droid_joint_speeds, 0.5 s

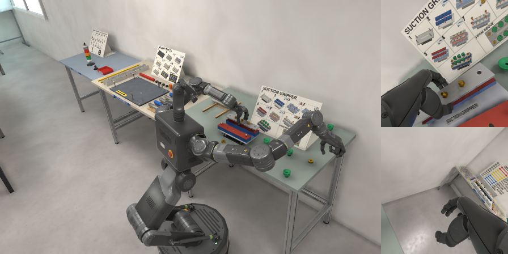R joints 132 68 -111 71 68 -84 52, 523 -608 1072, 0 0 -100, 60 -80 0, 46, tips 15 16 124, 23 77 125, 6 78 126, -10 40 66, -22 39 60. L joints 106 21 -92 107 62 -93 95, 498 27 955, 0 2 -100, -98 -18 -1, 39, tips 14 -18 124, 24 -73 125, 6 -73 126, -10 -43 56, -22 -42 51. Torso joints 226. Base. Camera -577 -1288 2066, 39 74 -55, 85 -52 -11

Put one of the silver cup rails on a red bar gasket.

[0.00, 0.00, 0.00, 0.00, 0.00, 0.00, 0.00, 0.52, 0.000, 0.000, 0.000, 0.000, 0.000, 0.000, 0.000, 0.000, 0.000, 0.000, 0.000, 0.000, 0.000, 0.000, 0.000, -0.02, 0.01, -0.01, 0.01, -0.03, 0.01, 0.01, 0.75, 0.000, 0.000, 0.000, 0.000, 0.000, 0.000, 0.000, 0.000, 0.000, 0.000, 0.000, 0.000, 0.000, 0.000, 0.000, 0.000, 0.000, 0.000, 0.000]
